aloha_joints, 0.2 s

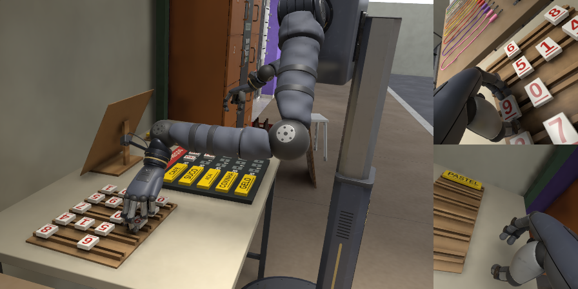R joints 26 74 -63 118 15 -38 84, 460 -298 979, 11 21 -97, 99 -9 10, 43, tips 15 18 125, 24 75 126, 6 76 125, -10 40 66, -22 39 59. L joints -15 33 10 97 -3 -89 94, 327 549 878, 0 0 -100, 13 -99 0, 42, tips 15 -18 125, 24 -75 126, 6 -75 125, -10 -40 66, -21 -39 60. Torso joints 879. Base. Camera -164 1169 1344, 40 -86 -32, -89 -44 6
[-0.255, 0.570, 0.179, 1.688, -0.052, -1.550, 1.640, 0.44, 0.015, -0.018, 0.125, 0.024, -0.075, 0.126, 0.006, -0.075, 0.125, -0.010, -0.040, 0.066, -0.021, -0.039, 0.060, 0.456, 1.285, -1.103, 2.055, 0.255, -0.662, 1.462, 0.44, 0.015, 0.018, 0.125, 0.024, 0.075, 0.126, 0.006, 0.076, 0.125, -0.010, 0.040, 0.066, -0.022, 0.039, 0.059, 0.879, 0.000, 0.000, 0.000]

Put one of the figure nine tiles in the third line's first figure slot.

[-0.255, 0.570, 0.179, 1.688, -0.052, -1.550, 1.640, 0.33, 0.015, -0.023, 0.125, 0.024, -0.069, 0.126, 0.006, -0.070, 0.125, -0.010, -0.040, 0.065, -0.021, -0.039, 0.059, 0.456, 1.286, -1.103, 2.056, 0.254, -0.662, 1.462, 0.44, 0.015, 0.018, 0.125, 0.024, 0.075, 0.126, 0.006, 0.076, 0.125, -0.010, 0.040, 0.066, -0.021, 0.039, 0.060, 0.879, 0.000, 0.000, 0.000]
